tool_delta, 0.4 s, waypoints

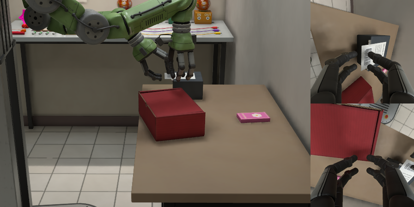R 85 486 1543, 0 100 0, -39 0 92, 21, tips 18 -18 147, 18 18 147, -18 18 146, -18 -18 147. L 29 538 1737, 62 79 -1, 79 -62 0, 25, tips 18 20 146, 18 -20 147, -18 -21 147, -18 21 147. Base. Camera 625, 0 36 93, 100 0 0

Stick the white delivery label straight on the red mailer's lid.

R500500500500500500499t500500500i500500500m500500500r500499500 L500512511496500500485t500492500i500509500m500509500r500493500 B500500500
